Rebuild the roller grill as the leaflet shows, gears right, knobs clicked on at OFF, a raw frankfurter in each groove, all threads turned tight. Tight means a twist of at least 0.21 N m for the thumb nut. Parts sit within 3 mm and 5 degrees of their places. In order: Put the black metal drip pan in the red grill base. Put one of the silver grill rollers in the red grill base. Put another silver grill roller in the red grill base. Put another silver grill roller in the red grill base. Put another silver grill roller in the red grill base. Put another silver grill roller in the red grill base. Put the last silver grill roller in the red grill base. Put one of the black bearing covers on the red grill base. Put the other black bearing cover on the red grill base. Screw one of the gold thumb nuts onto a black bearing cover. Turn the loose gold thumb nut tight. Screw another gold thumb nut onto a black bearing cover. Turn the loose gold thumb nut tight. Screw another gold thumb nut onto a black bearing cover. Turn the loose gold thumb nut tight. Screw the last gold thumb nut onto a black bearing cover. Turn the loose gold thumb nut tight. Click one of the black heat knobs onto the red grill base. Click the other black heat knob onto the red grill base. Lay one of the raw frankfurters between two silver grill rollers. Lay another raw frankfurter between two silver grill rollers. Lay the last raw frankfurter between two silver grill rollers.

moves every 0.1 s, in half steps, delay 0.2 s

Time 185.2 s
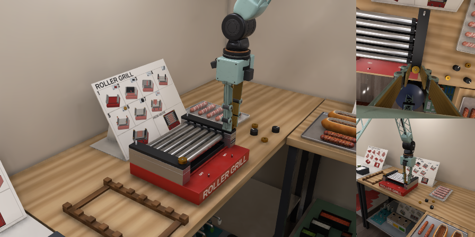C525 R551634533500600500552500585034e604451494

R500500500500416500500
R500500500500414500500
R500500500500414500500
R500500500500414500500
R500500500500416500500
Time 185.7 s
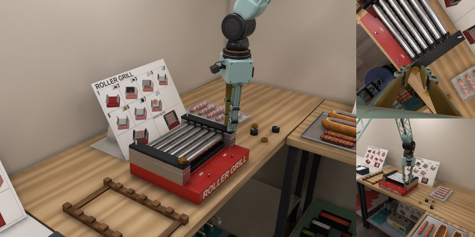C525 R551634533500600500486500599034e604451494

R500500500500416500500
R500500500500414500500
R500500500500414500500
R500500500500414500500
R500500500500414500500
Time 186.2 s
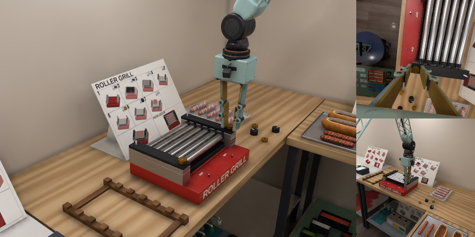C525 R550634533500600500415500553034e603451494

R500500500500416500500
R500500500500416500500
R500500500500418500466
R500500500500442500500
hold
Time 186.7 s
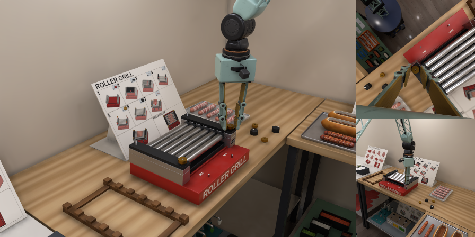C525 R550634533500600500402500479034e603452494

R500500500500496500500
R500500500
hold
R500498500501502502500
R500498500501528502500
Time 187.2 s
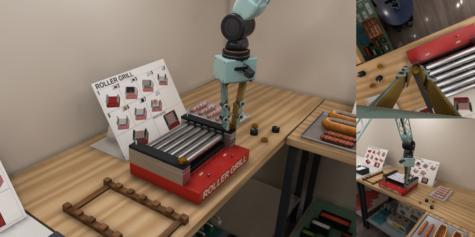C525 R551634533501600500408501461025e603452494

R500500500500562500500
R500500500498582501500
R500500500498586501500
R500500500500586500500
R500500500500586500500
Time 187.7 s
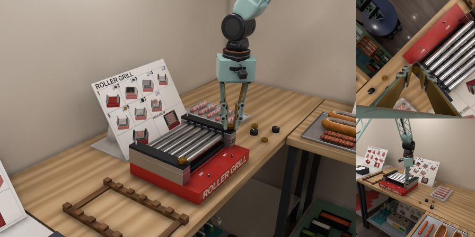C525 R551634533500600500400500505025e604451494

R500500500500586500500
R500500500500584500500
R500500500500584500500
R500500500500586500500
R500500500500586500500
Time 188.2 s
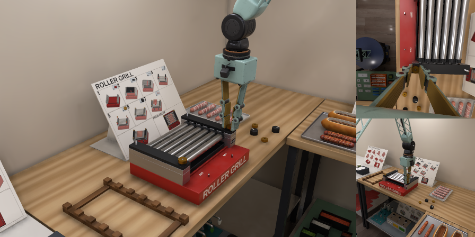C525 R551634533500600500432500574025e603451494

R500500500500586500500
R500500500500586500500
R500500500500584500500
R500500500500584500500
R500500500500586500500
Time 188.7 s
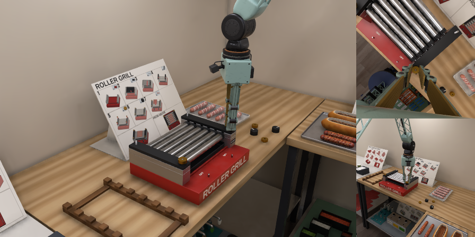C525 R550634533500600500504500600025e603451494

R502500499500586500500
R502500499500586500500
R502500499500586500500
R502500499500586500500
R500500500500586500500
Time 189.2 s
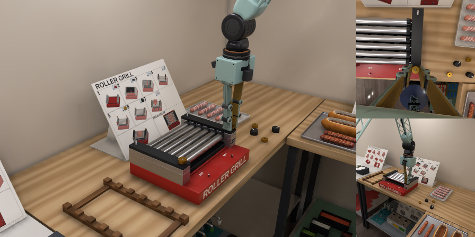C525 R551634533500600500568500574025e603451494

R500500500500584500500
R500500500500586500500
R502500499500586500500
R500500500500586500500
R500500500500584500500
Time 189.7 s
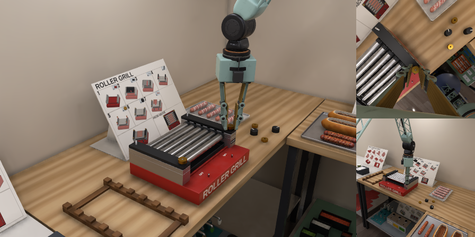C525 R551634533500600500600500505025e603451494

R499500498500586500500
R499500498500586500500
R500500500500586500500
R500500500500586500500
R500500500500586500500
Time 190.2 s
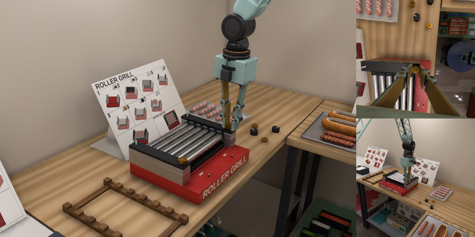C525 R551634533500600500569500427025e603452494

R499500498500584500500
R499498498500584500500
R500498500500586500500
R500498500500586500510
R500498500500564500509
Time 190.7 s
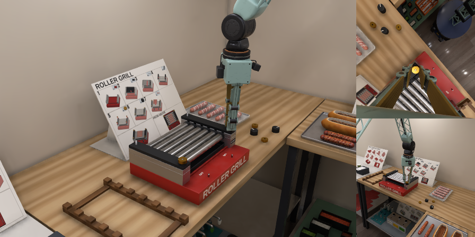C525 R551634533500600500498500400025e603452494

R500500500500530500500
hold
hold
hold
R500498500500466500500
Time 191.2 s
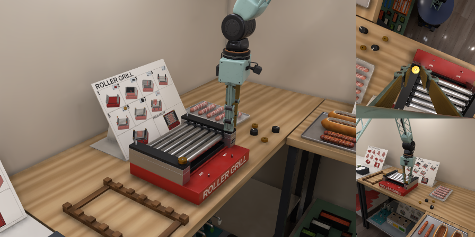C525 R551634533500600500462500408034e603452494

R500500500500432500500
R500500500500416500500
R500500500500414500500
R500500500500416500500
R500500500500416500500
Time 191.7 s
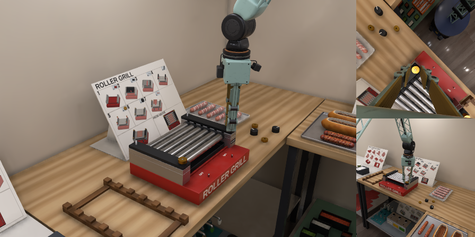C525 R551634533500600500507500400034e603451494

R500500500500416500500
R500500500500416500500
R500500500500416500500
R500500500500416500500
R500500500500416500500
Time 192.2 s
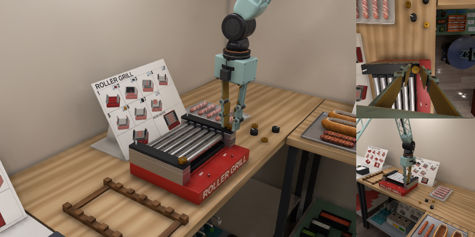C525 R551634533500600500569500428034e604451494

R500500500500416500500
R500500500500418500500
R500500500500418500500
R500500500500416500500
R500500500500416500500
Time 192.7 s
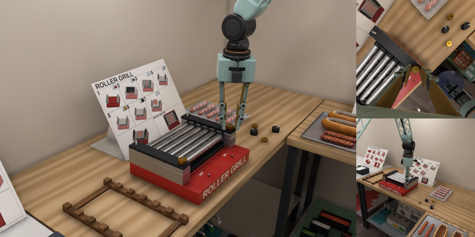C525 R551634533500600500600500503034e604451494

R500500500500416500500
R500500500500416500500
R498500501500416500500
R500500500500418500500
R500500500500418500500
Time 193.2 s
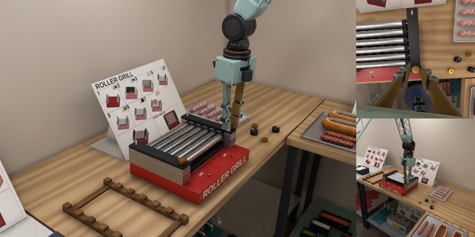C525 R551634533500600500569500572034e604451494

R500500500500416500500
R500500500500416500500
R500500500500416500500
R500500500500416500500
R500500500500416500500
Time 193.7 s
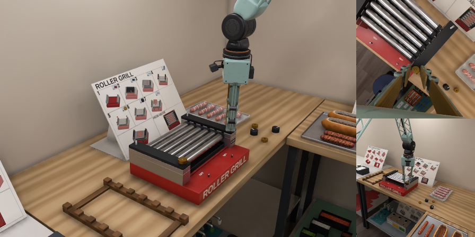C525 R551634533500600500501500600034e604451494

R500500500500416500500
R500500500500416500500
R500500500500416500500
R500500500500418500500
R500500500501428502466
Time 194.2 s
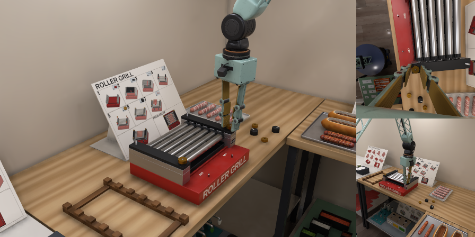C525 R551634533500600500431500572034e604452494

R500500500501456502500
hold
R500500500
hold
hold
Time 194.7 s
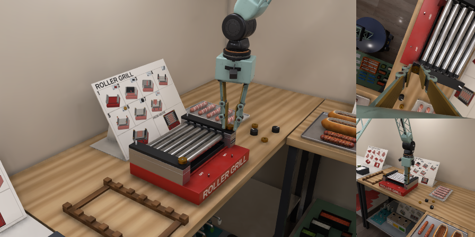C525 R551634533500600500407500537026e604451494

R500500500500510500500
R500500500500540500500
R500500500500570500500
R500500500500582500500
R500500500500582500500
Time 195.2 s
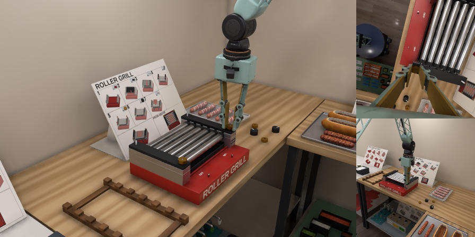C525 R551634533500600500416500554026e604451494

R500500500500582500500
R500500500500582500500
R500500500500582500500
R500500500500582500500
R500500500500582500500
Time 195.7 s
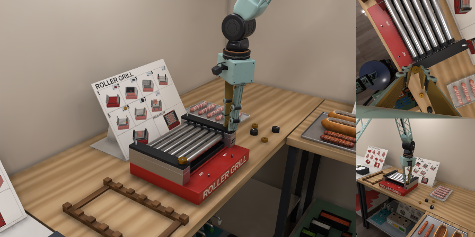C525 R551634533500600500469500595026e603451494

R500500500500582500500
R500500500500584500500
R500500500500584500500
R500500500500582500500
R500500500500582500500
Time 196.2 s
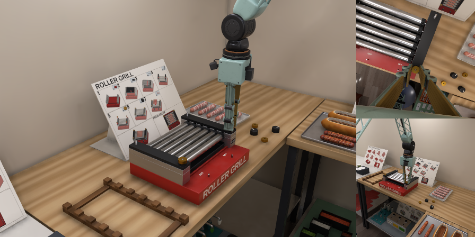C525 R551634533500600500549500587026e603451494

R500500500500582500500
R500500500500582500500
R500500500500582500500
R500500500500582500500
R500500500500572500500
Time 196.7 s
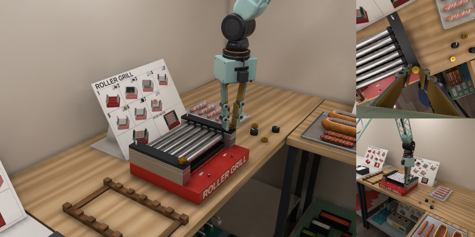C525 R551634533500600500595500531026e603452494

R500500500500540500500
hold
hold
R500500500500520500500
R500500500500540500500
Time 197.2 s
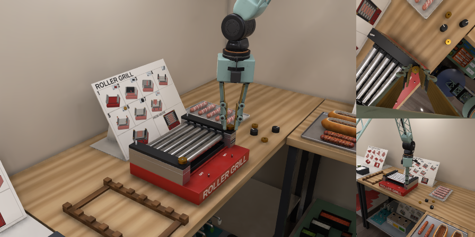C525 R551634533500600500600500491026e603452494

R500500500500548500500
R500500500500546500500
R500500500500546500500
R500500500500548500500
R500500500500548500500
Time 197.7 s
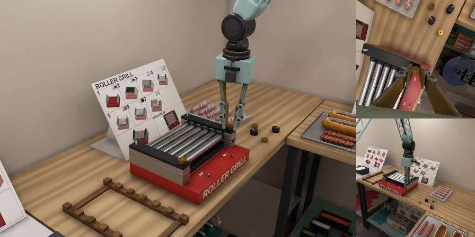C525 R551634533500600500590500457026e603452494

R500500500500544500500
R500500500500528500500
R500500500500512500500
hold
hold
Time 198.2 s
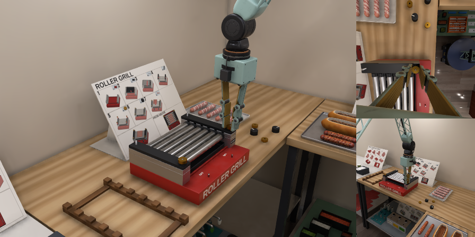C525 R551634533500600500571500430026e603452494

R500500500500520500500
R500500500500536500500
R500500500500528500500
R500500500500512500500
hold
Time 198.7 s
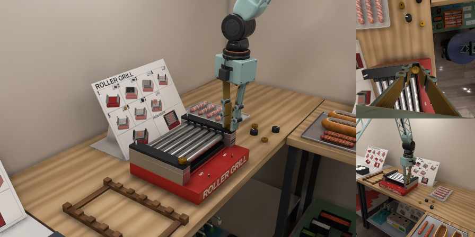C525 R551634533500600500559500419026e603452494

hold
R500500500500520500500
R500500500500538500500
R500500500500530500500
R500500500500514500500
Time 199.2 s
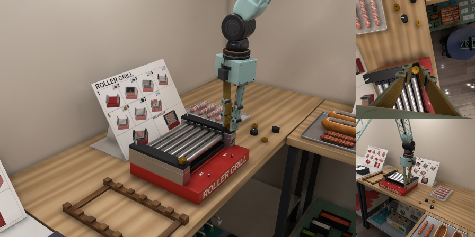C525 R551634533500600500554500416026e603452494

hold
hold
R500500500500522500500
R500500500500538500500
R500500500500532500500
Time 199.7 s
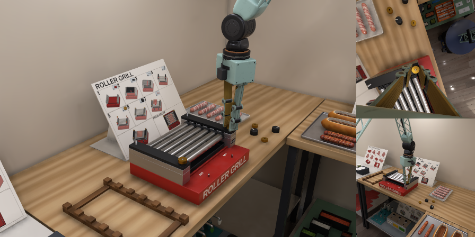C525 R551634533500600500542500409026e603452494

hold
hold
hold
R500500500500520500500
R500500500500538500500
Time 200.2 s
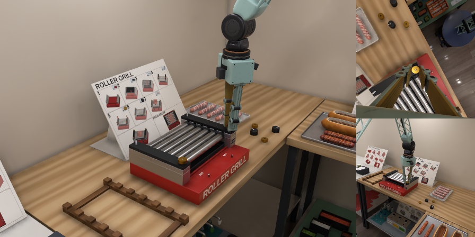C525 R551634533500600500526500403026e603452494

R500500500500532500500
hold
hold
R500500500500520500500
R500500500500536500500
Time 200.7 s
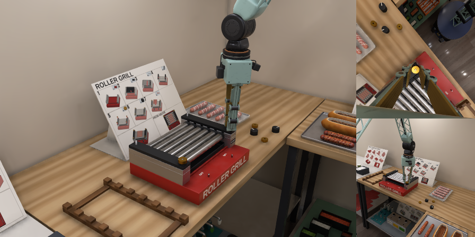C525 R551634533500600500508500400026e603452494

R500500500500528500500
R500498500500510500500
hold
hold
hold
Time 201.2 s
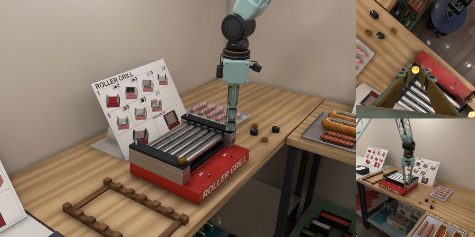C525 R551634533500600500491500400025e603452494

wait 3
R500496500500520500500
R500496500500536500500
R500496500500528500500
hold
hold
R500498500500504500510
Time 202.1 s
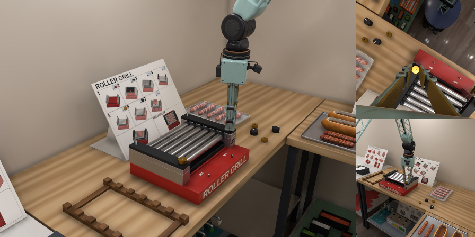C525 R551634533500600500475500403025e603452494

R500498500500504500509
hold
hold
hold
hold
